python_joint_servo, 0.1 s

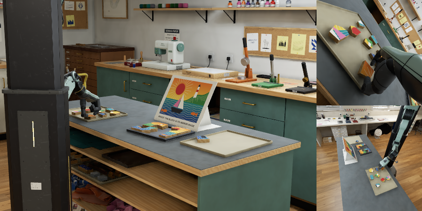R joints 1 -4 111 -27 -80 26, 518 -93 19, -10 -17 -98, 85 -53 0, 28, tips 22 23 128, 22 89 130, 8 53 90, -13 49 79. Torso joints 724. Base. Camera -2019 -658 599, 98 7 -20, 7 -100 0
arm.servo_j([0.016, -0.066, 1.945, -0.470, -1.394, 0.445])
arm.gripper.move(0.028)
arm.move_thumb(0.022, 0.023, 0.128)
arm.move_index(0.022, 0.089, 0.130)
arm.move_middle(0.008, 0.053, 0.090)
arm.move_ring(-0.013, 0.049, 0.079)
torso.move(0.724)
base.move(0.000, 0.000, 0.000)

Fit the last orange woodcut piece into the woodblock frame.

arm.gripper.move(0.022)
arm.move_thumb(0.022, 0.028, 0.128)
arm.move_index(0.023, 0.084, 0.130)
arm.move_middle(0.008, 0.052, 0.090)
